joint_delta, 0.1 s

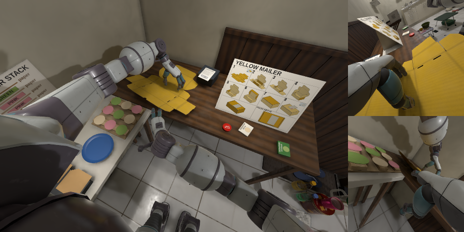R joints 33 14 -77 110 -16 -69 56, 437 233 797, 23 12 -97, 85 46 25, 119, tips 22 28 153, 37 177 120, -5 184 132. L joints 67 31 -58 47 97 -82 -85, 766 267 834, -11 2 -99, 3 100 2, 78, tips 21 -10 153, 30 -105 154, 6 -112 156. Torso joints 553. Base. Camera 116 22 1520, 51 18 -84, 34 -94 0

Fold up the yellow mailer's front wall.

R480499488470470530521500t499500500i500499501m510505495 L477567513611507499481499t500500500i500500500m500504499 T501 B500500500
